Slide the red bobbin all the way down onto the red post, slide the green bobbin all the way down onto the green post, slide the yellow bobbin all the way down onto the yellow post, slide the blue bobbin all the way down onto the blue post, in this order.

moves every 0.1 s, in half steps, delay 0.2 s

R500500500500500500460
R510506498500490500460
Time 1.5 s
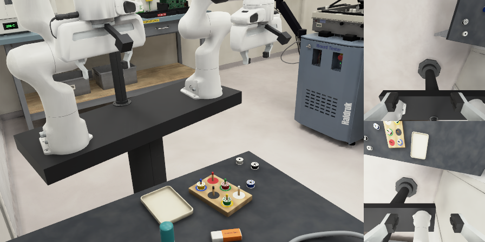C525 R455553429500600500423500436080e384482524 L553571500500600500423500436080e529486612

R526518496500476500460
R546532493500466500500
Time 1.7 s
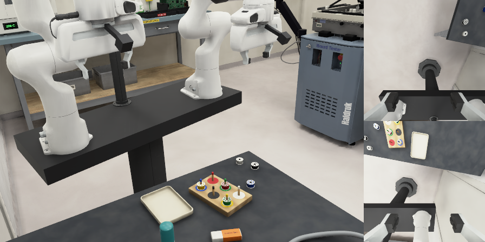C525 R455553429500600500424500435080e384482524 L553571500500600500423500436080e529486612

R561542489500464500460
R571550487500462500472
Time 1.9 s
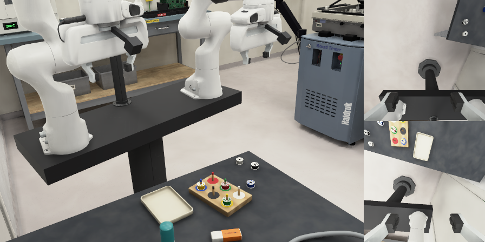C525 R459556428500600500432500427068e385482522 L553571500500600500423500436080e529486612

R575552486500462500500
R573552487500462498500
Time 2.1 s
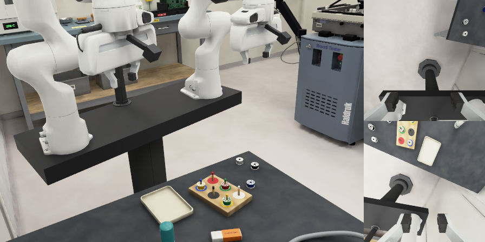C525 R466561427500600500443500418040e389482517 L553571500500600500423500436080e529486612

R571552489500462498500
R569554489498462499500
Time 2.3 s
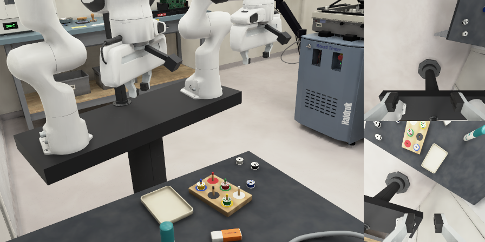C525 R474567426499600501456500410029e395483512 L553571500500600500423500436080e529486612

R571556487498462499500
R569556487500464498500
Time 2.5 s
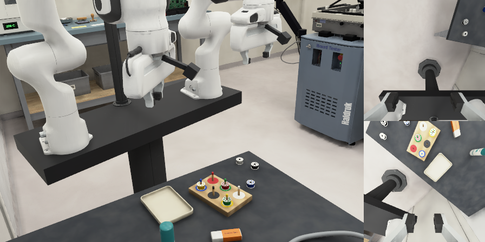C525 R484574424499600500474500403029e403485504 L553571500500600500423500436080e529486612

R567558488500464498500
R567560488500462498500
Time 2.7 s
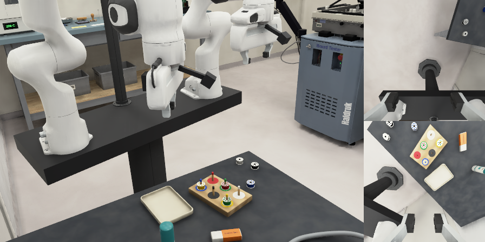C525 R490579423499600500485500401029e406487501 L553571500500600500423500436080e529486612

R565562488500462498500
R563564489498462499500
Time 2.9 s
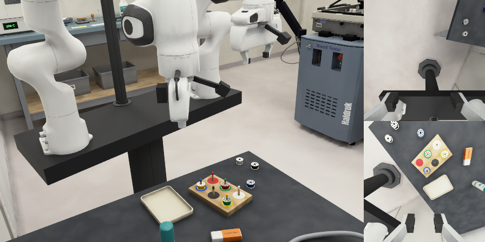C525 R497585422500600500499500400029e412490496 L553571500500600500423500436080e529486612

R559566490498462499500
R555570491500462498500
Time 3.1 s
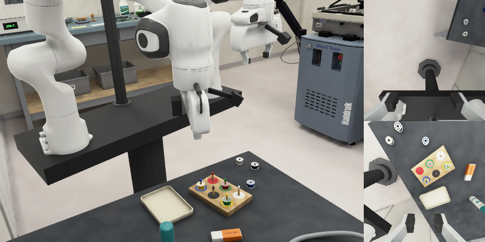C525 R504592420500600501514501401029e418494492 L553571500500600500423500436080e529486612

R549574490500464498500
R539572493500464498500
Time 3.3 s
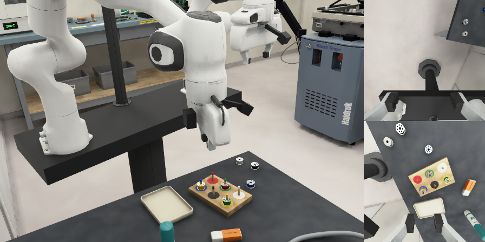C525 R511600419500600500529500404029e423499487 L553571500500600500423500436080e529486612

R528568495498462500500
R516554496498466499500
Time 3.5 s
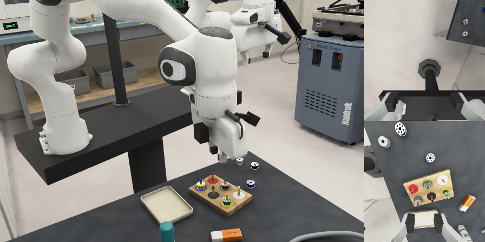C525 R516608418500600501542501409029e428505483 L553571500500600500423500436080e529486612

R507536496500472498500
R500518498500482498500
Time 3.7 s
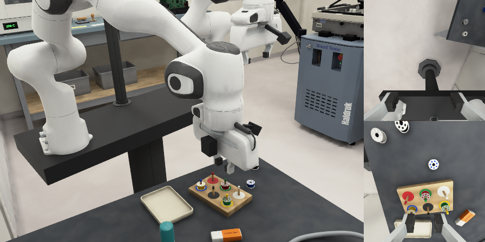C525 R519615418499600500555500417029e431510480 L553571500500600500423500436080e529486612

hold
hold
